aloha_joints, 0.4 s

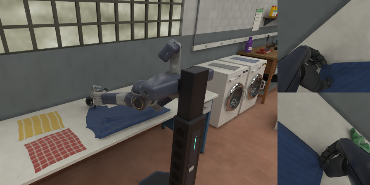R joints -26 50 61 81 -21 -74 -38, 612 -265 816, 2 0 -100, 100 0 2, 0, tips 17 48 121, 21 59 126, 4 54 125, -12 49 122, -28 51 109. L joints 24 82 -97 40 74 -41 25, 746 230 826, 5 0 -100, -100 0 -5, 36, tips 15 -22 124, 21 -72 125, 4 -72 125, -13 -73 122, -28 -75 109. Torso joints 508. Base. Camera -694 850 1611, 72 -57 -40, -62 -78 0
[0.414, 1.423, -1.698, 0.698, 1.286, -0.723, 0.443, 0.37, 0.015, -0.022, 0.124, 0.021, -0.072, 0.125, 0.004, -0.072, 0.125, -0.013, -0.073, 0.122, -0.028, -0.075, 0.109, -0.455, 0.870, 1.061, 1.413, -0.363, -1.299, -0.655, 0.00, 0.017, 0.048, 0.121, 0.021, 0.059, 0.126, 0.004, 0.054, 0.125, -0.012, 0.049, 0.122, -0.028, 0.051, 0.109, 0.508, 0.000, 0.000, 0.000]

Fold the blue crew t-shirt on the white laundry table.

[0.418, 1.426, -1.698, 0.705, 1.283, -0.725, 0.448, 0.37, 0.015, -0.022, 0.124, 0.021, -0.072, 0.125, 0.004, -0.072, 0.125, -0.013, -0.073, 0.122, -0.028, -0.076, 0.109, -0.450, 0.888, 1.046, 1.424, -0.378, -1.330, -0.652, 0.00, 0.019, 0.071, 0.108, 0.020, 0.037, 0.117, 0.004, 0.046, 0.120, -0.012, 0.049, 0.122, -0.028, 0.051, 0.109, 0.508, 0.000, 0.000, 0.000]
